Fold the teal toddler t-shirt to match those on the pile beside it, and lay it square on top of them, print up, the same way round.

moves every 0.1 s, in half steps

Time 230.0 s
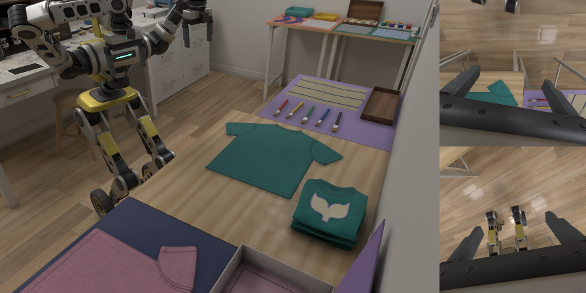C534 R423604514500600500432500427110e353562502 L480597572500600500568500574110e472558642

hold
B504500497
B515500490
B530499480
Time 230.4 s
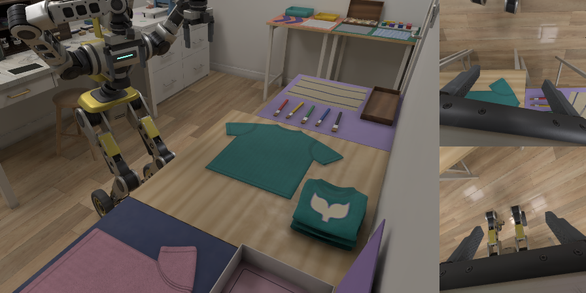C534 R424604512500600500431500427110e354562500 L481597570500600500569500573110e474558639

B543499471
R501502496 B552499464
L500500498 B557498460
B558498460
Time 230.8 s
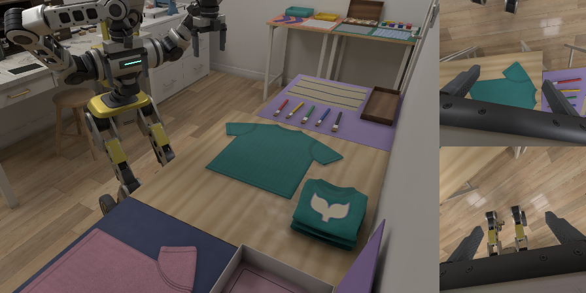C534 R430604489500600500423500436110e358562488 L493597539500600500577500564110e493558613

B554498462
B547498467
B536499474
B523499484
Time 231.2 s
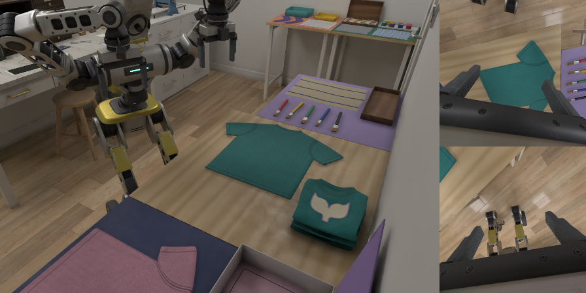C534 R432605470500600500417500444110e361562475 L500597514500600500583500556110e508558586

L499500504 B510500494
R499498504 B506500507
B513500522
L504500501 B526501538
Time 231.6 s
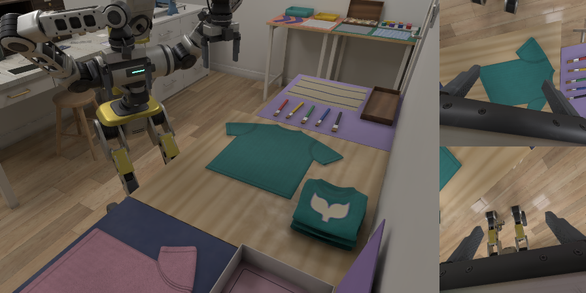C534 R436604469500600500419500442110e366562470 L503597514500600500581500558110e510558584

R505502497 B537502550
B545502560
B549503566
B551503569
